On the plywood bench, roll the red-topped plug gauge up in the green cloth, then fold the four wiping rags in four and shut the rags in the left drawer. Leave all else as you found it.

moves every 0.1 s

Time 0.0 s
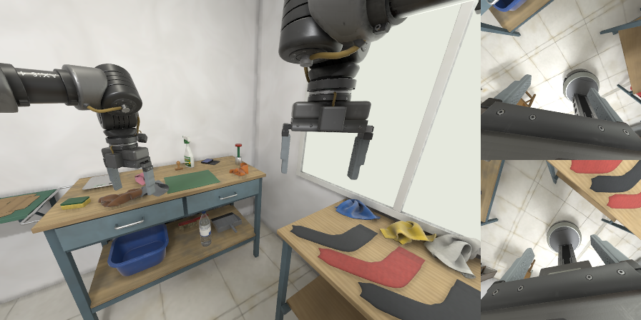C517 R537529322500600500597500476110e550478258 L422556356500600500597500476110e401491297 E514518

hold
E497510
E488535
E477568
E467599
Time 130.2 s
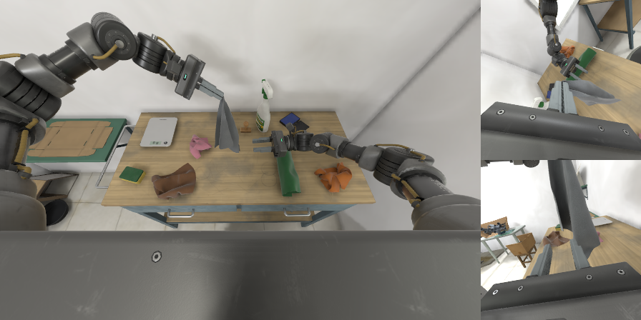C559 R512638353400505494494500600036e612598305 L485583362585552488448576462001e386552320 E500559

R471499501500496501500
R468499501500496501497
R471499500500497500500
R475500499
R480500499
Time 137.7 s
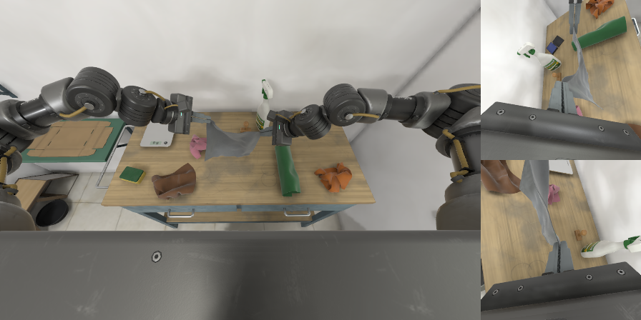C559 R521620355448573545505450587002e619559317 L472601354565562543484567428001e369562305 E500559

R511489495508507484500e471467521 L502521495498487502500
R510489495508507483500e460463526 L503522496498487502500
R509489496507507484500e453462525 L503521496499488502500
R506490496507506487500e451459521 L503518496499490502500
R504493497505504491500e458464515 L502514497499492501500
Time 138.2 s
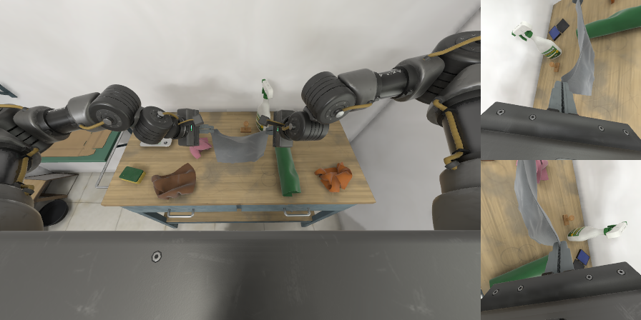C559 R526614352474575561500437578002e602542327 L474611351552566555498565424001e374567309 E500559

R503496497503503493500e468471509 L502509498499495501500
R502499498501502496500
L502501500500499500500
hold
R500500500
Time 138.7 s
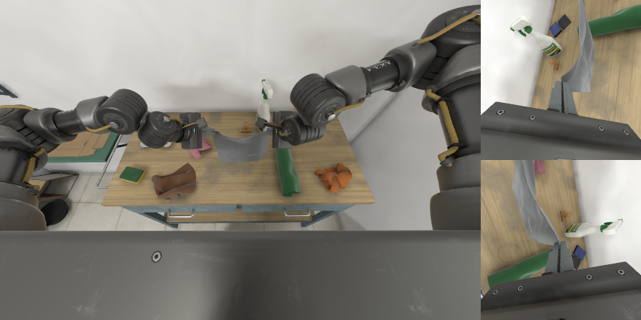C559 R527613352479575562499436577002e593535329 L474614351550566556501564423001e376568310 E500559

hold
hold
hold
hold
hold
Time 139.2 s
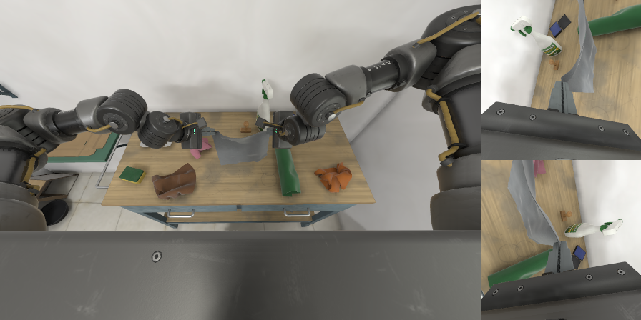C559 R527613352479575562499436577002e593535329 L474613351550566556501564423001e376568310 E500559

hold
hold
hold
hold
hold
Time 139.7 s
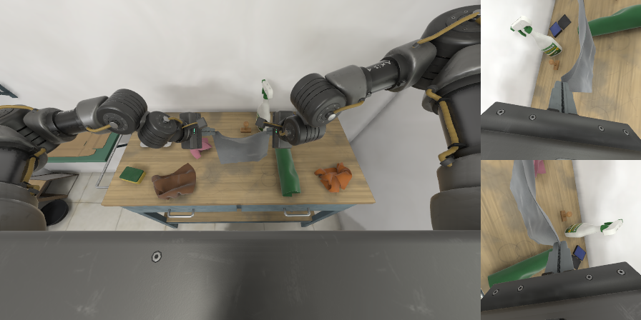C559 R527613352479575562499436577002e593535329 L474613351550566556501564423001e376568310 E500559

hold
hold
hold
hold
hold
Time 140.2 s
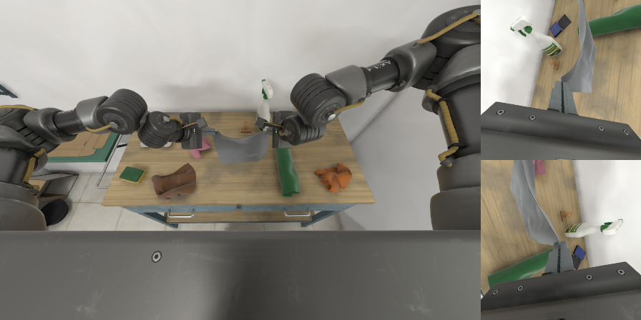C559 R527613352479575562499436577002e593535329 L474613351550566556501564423001e376568310 E500559

hold
hold
hold
R500500498e498496500 L500500497
R500500495e492492501 L500500494
R500501490e488486501 L499500490
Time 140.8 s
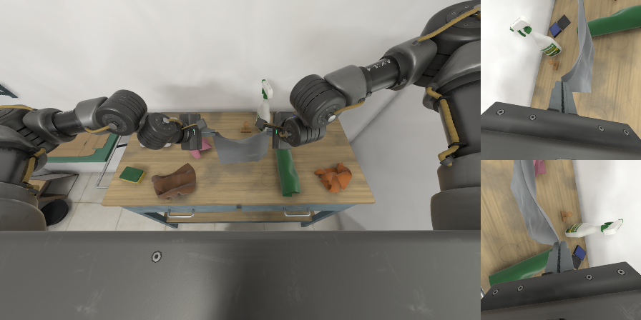C559 R526613351479575562499436577002e592533329 L474613350550566556501564423001e376568310 E500559

R501502486e484487502 L499500486
R501504482e477486503 L499500482
R501506480e472483503 L500501480
R501508481 L499502481
R501510482e473502505 L499503482
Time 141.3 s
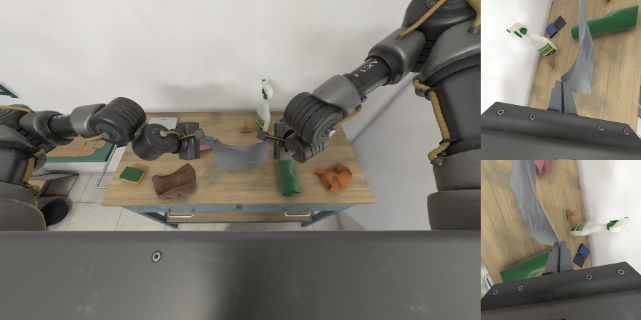C559 R527616342478575562499436577002e581526331 L474614341550566556501564423001e376568310 E500559

R501512486 L500504486
R501515491 L500506491
R501516500501500500500 L500508500
R501517508502500500500 L500511508501500500500
R500517515502500500500 L501514516502500500500
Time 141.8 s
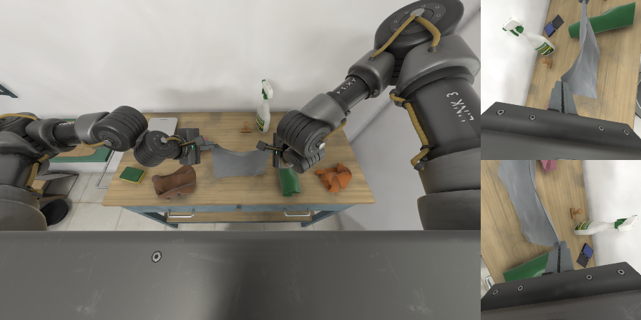C559 R527624341479574563499435576002e576534333 L474618340550566556501565424001e376572309 E500559

R500516520503500500500 L501516520503500500500
R500517523 L500517523503500500500
R500518524502500501500 L499518524503500499500
R500519524502500501500 L499519525
R500519524502499500500 L500519524502499500500
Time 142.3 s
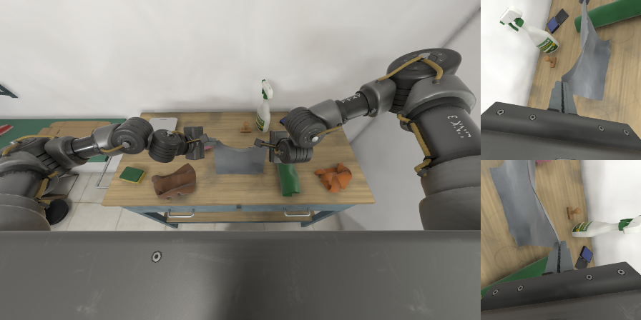C559 R527633352479572566499433574002e592551330 L474627352550564559501567426001e374584302 E500559

R501519525502499500500e525525490 L500519524502499500500e504514496
R500519525502499501500e520521491 L500520525502500500500e504513496
R500519525502500501500e514518493 L500520525502500500500e505512498
R499519524502500501500e508516495 L500520524502500500500
R499519524e503513497 L500520524
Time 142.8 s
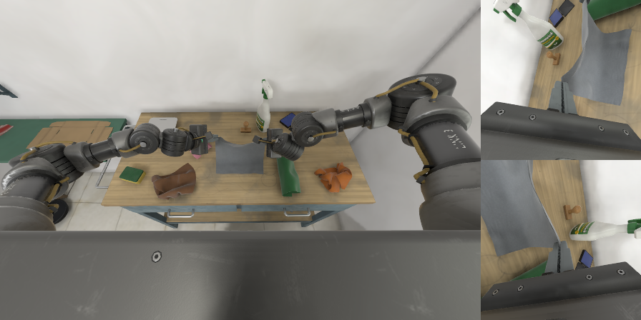C559 R527643365479571568499431572002e600561327 L474637364549562561501570428001e377590301 E500559

R500519524502499500500e501512498 L499520524501500499500
R500520524e497512499 L500520524
R500520523e494511500 L500520523501500500500
R499518521e492509501 L500518521
R499515518e493508501 L499516517
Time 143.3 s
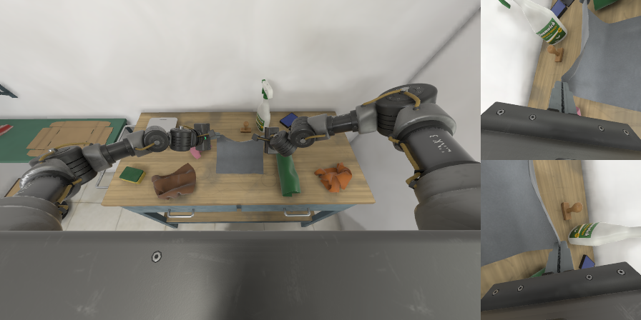C559 R527653376479570568498430571002e598566326 L473647376550561561501570429001e382595302 E500559

R499510513e495505501 L500511512
R500506508 L500507507
R500503503 L500503504
hold
hold
hold
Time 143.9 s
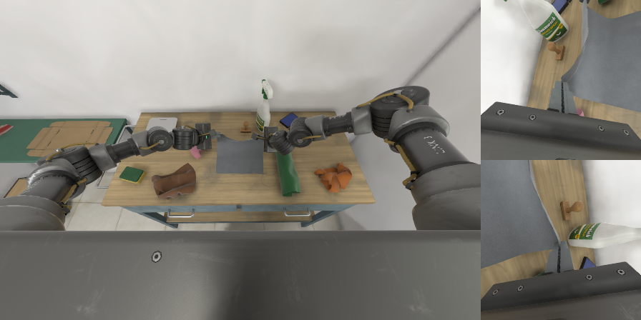C559 R527656379479570568498430571002e596568327 L474650379550561561501570429001e385596303 E500559

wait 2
R500499497 L499499497
R500498494 L499499495
R500497488499500500500 L498500490499499500500
R499496483498500500500 L497500486498499500500
R500497477497500500500 L496500481497500500500
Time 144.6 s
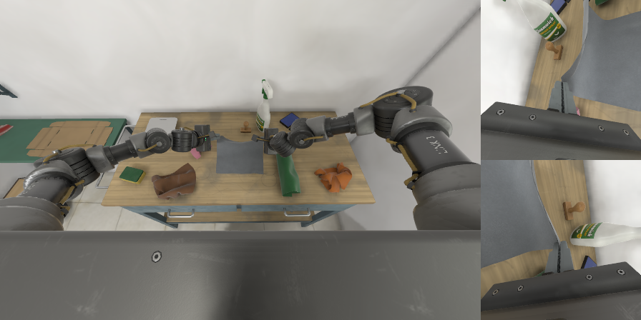C559 R527655375479571567499431572002e598568326 L473650375549562561501569428001e383596301 E500559

R500498474497500500500e504498499 L497500478497500500500
R500500472497500500500 L498502474496500500500
R500502473496500500500 L499504472496499501500
R500506475496500500500 L500507472496499501500
R500508477496500500500 L501509473496499502500
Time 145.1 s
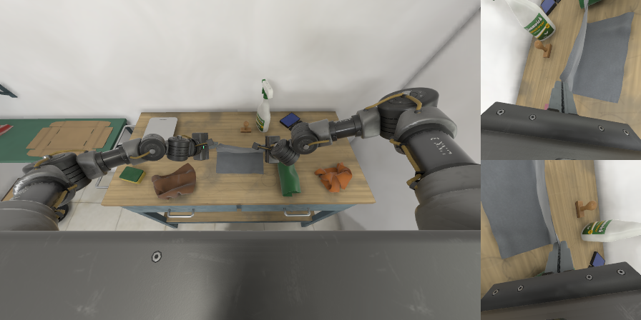C559 R527655363478574564499435576002e600569325 L472651364549566558501565424001e379597297 E500559

R500510479496500500500 L500512475496499502500
R501512480496500500500e498505499 L500513476497499502500
R501514481497500500500 L500515477497499501500
R500514483497500500500 L501516479496499501500
R500514485497500500500 L501518482496498502500
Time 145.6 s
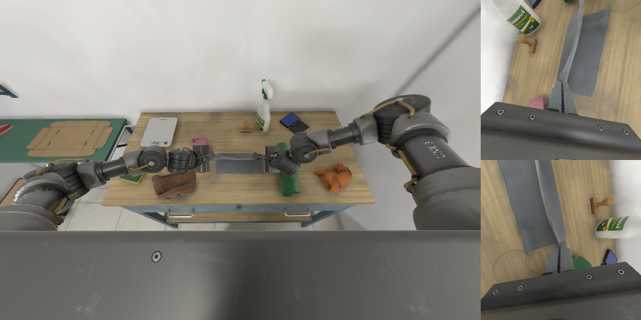C559 R527661352479578559499440580002e600573324 L472658351545571554501560420001e378600293 E500559

R500514487497500500500 L501518484497499502500e503506497
R500515488497500500500 L501518487497499502500
R500516490497500500500 L500519488497499501500
R500517491497500500500 L500520489498499501500
R500516492 L499520491498499501500
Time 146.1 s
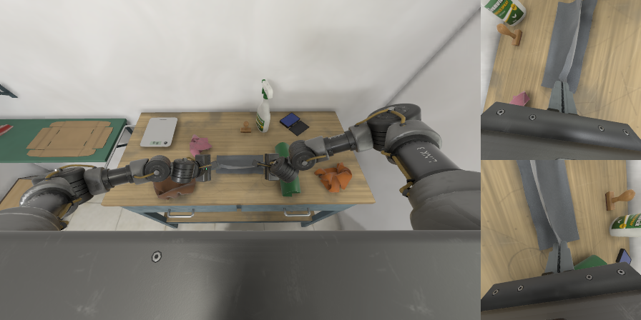C559 R527669347479581554499444583002e599578323 L472668344542575551501556417001e380604291 E500559

R500515494498500500500 L500519494498499501500
R500513496e496506499 L501516496499499501500
R500509498 L501512497499499501500
R500506499 L500508498
R501503500
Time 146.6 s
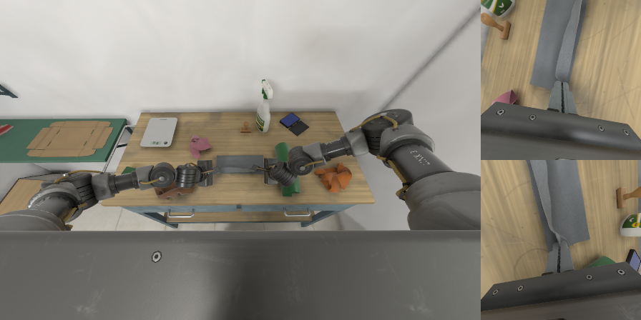C559 R527675345479582553499445584002e598581322 L472675342540577550501554416001e382608289 E500559

hold
L500500500
R500500499
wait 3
L500499499
R500499499501500500500 L500498498501500500500
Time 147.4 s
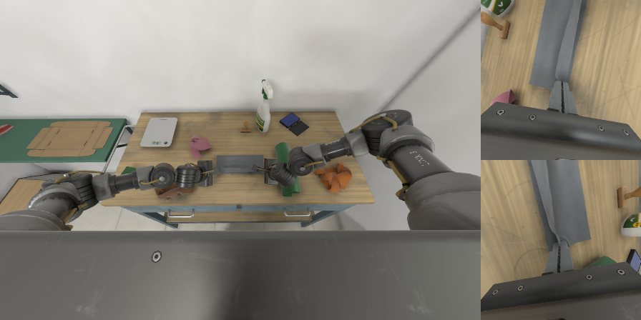C559 R527675345479582553499445584002e598582322 L472675342540577550501554416001e382608289 E500559

R500498497502500500500 L499497496502500500500
R501498495503500500500 L499497495503500500500
R501498493503500500500 L499497492504500500500
R501498492503500500500e505507495 L500498490
R500500492e506510493 L500500489
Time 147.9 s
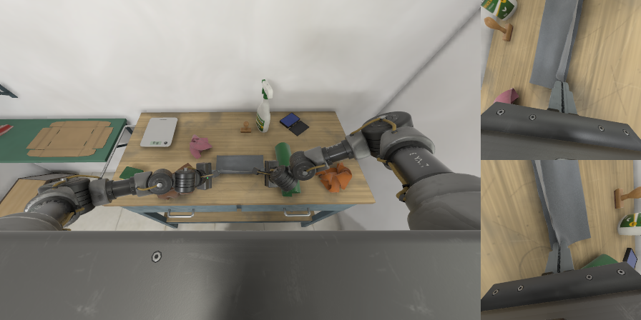C559 R528674342479580556499442581002e599583321 L472674339540574553501558419001e380609286 E500559

R500502492e506510493 L500502490501500500500
R500503493 L500504491
R501504495 L500504493
R500503497 L500503496
R500502498 L500503497
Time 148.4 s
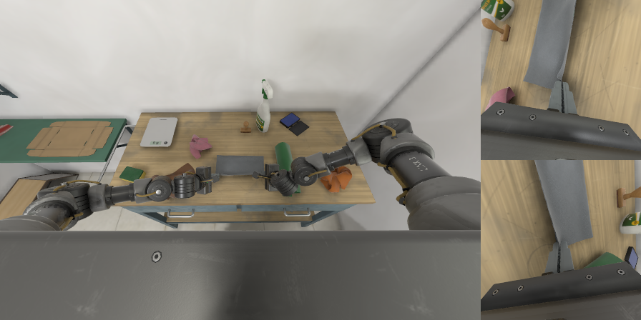C559 R528676339479579557499441581002e601586319 L472675335540574554501559419001e379611283 E500559

hold
L500500499
hold
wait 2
R500500500501500500500e502503498
R500499500502500500510e503505496 L500499500502500500510
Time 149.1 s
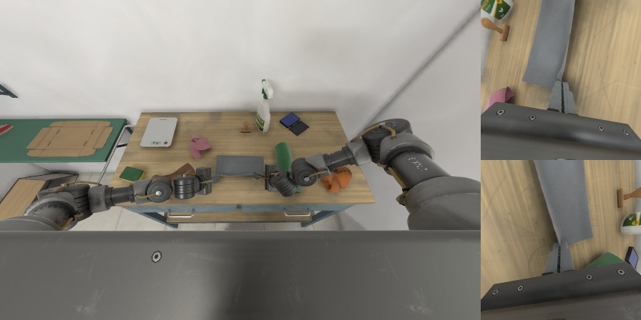C559 R528676339479579557499441581002e601586318 L472676334541574554501559419001e379611282 E500559

R500499500504500500506e503506496 L500498501504500500506
R499497500505500500505e500505497 L500498500505500500511
R499497499506500500500e497504499 L500497499506500500500
R500497498506500500508e495502501 L500497497506500500505
R501498496 L500498495
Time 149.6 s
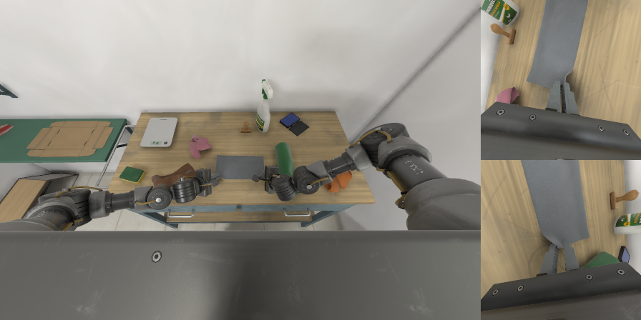C559 R528675338479574563499435576017e601589317 L472675334540569560501565424005e379613279 E500559

R501498494502500500500e498504499 L500498494502499500500
R500499490e500507496 L499499490
R501500486e499510495 L499500486501500500500
R502499484501500500500e498509496 L498499484
R502496484e497509496 L497497484
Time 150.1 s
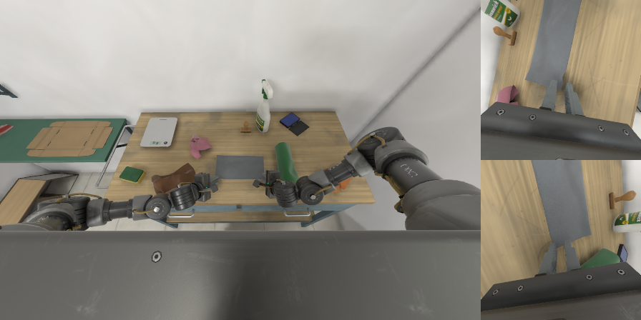C559 R528674333479573565499434575017e600592316 L472674329540568561501567426016e378615274 E500559

R504487485e499505497 L495487486
R506478489e499502499 L494478487
R506475492e497501501 L494475491
R505477495e493503502 L495477494
R503483498e491506501 L496483497
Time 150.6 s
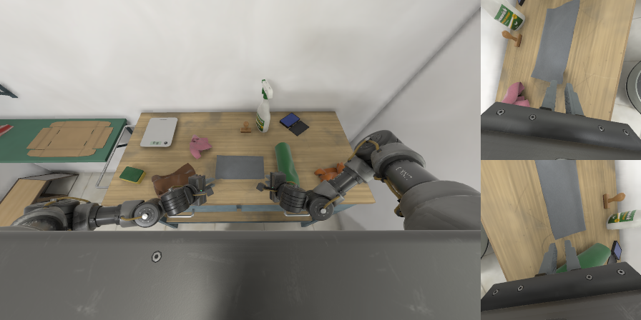C559 R531666327479573565499434575017e600594315 L469666323540568561501567426016e374612272 E500559

R503490500e493508499 L498489498
R502495501 L499495499
hold
hold
hold
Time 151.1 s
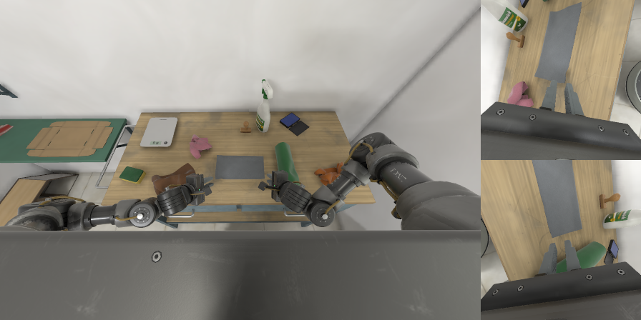C559 R532662327479573565499433575017e598596314 L468662323540568562501567426016e372611272 E500559

hold
hold
R500500501
hold
hold
hold
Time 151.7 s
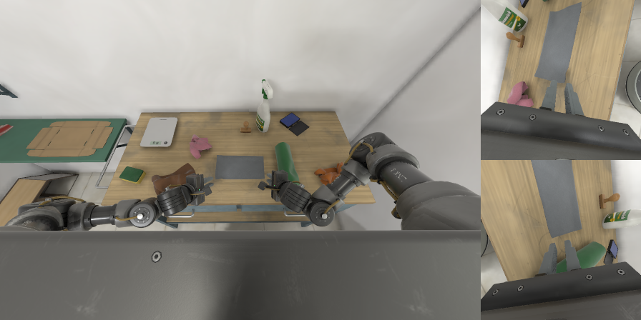C559 R532662327479573565499433574017e598596314 L468662322540568562501567426016e373611272 E500559

R499500500499501501500e512496498 L500500500499499499500
R498500500497503503503e524494492 L500500501497497498503
R498500500496504504500e535498482 L500500502496495498500
R498501499495504504500e541507471 L501500503495494498500
R500500500495505504500e541518459 L501500503495494498500
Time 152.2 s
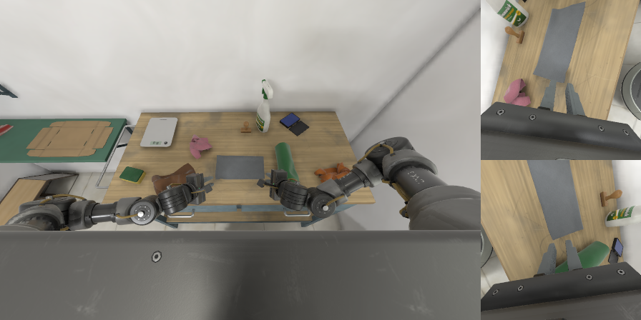C559 R531663327479575563504436577020e609596308 L468662323539569561506564423019e373610273 E500559

R498500500495505505500e532527454 L501500503494494498500
R500500500495505505500e521532452 L501501502494494497500
R501500501495505504500 L501501502494494497500
R502501502494505504500e497533463 L500501502494494497500
R502502503494506505500e486532470 L500501503493494497500
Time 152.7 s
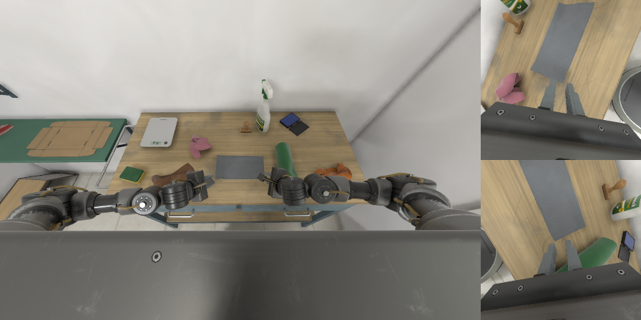C559 R530662328479578558517444581020e618610288 L469662325536574557519555418019e374608279 E500559

R503503503492508505500 L500502504491492496500
R503503503491510506500 L501502504490490496500
R500503504490511507500 L501502505489488495500
R499504505489512508503 L501504506487487494503
R498504505488512509500e490493517 L502504506486486494500e515486530
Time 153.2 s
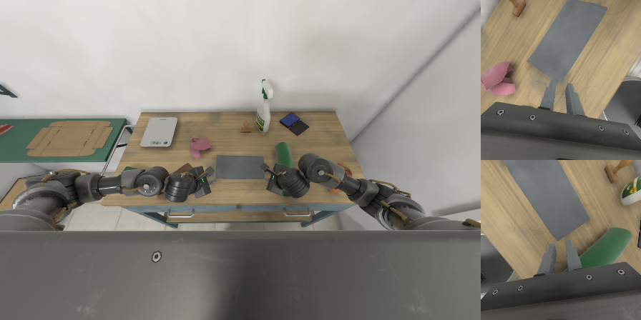C559 R530663329478584549537460584023e608619286 L469663327533580550537538415019e377603290 E500559

R498504506488513509500e497487520 L502504506486486495504
R497504505489513509500e501485519 L502505506486486495500
R496504505489512509503e503486516 L503505507486486494500
R496505506489512509500e502490510 L503506508487486494500
R495506507489512509500 L504507508487487494503
